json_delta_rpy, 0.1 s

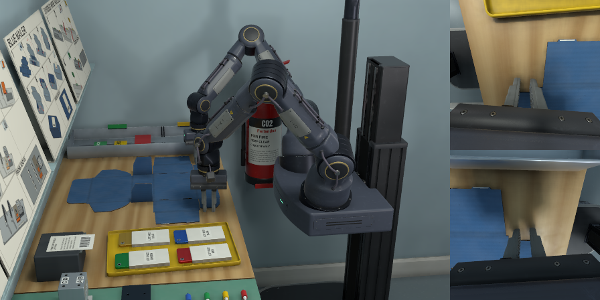R 413 -284 793, 0 0 -100, -100 -9 0, 16. L 419 99 793, 0 0 -100, 99 -12 0, 16. Base. Camera 586 1734 1641, -12 -92 -37, -99 13 0

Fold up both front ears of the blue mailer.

{"right": {"position": {"x": 0.7, "y": -0.7, "z": 0.0}}, "left": {"position": {"x": 0.8, "y": -0.7, "z": 0.0}}}
